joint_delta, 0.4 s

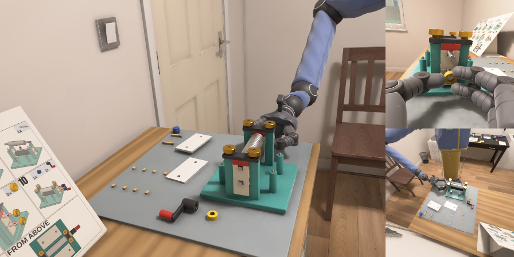R joints 59 66 -107 118 25 13 146, 652 -134 61, 49 87 -6, 87 -49 0, 9, tips 0 -18 158, 15 14 161, -15 13 160. Torso joints 716. Camera 778 612 429, 7 -92 -38, -100 -4 -8

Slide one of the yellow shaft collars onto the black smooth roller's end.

R499495502500499495499491t500502499i500498498m500498499
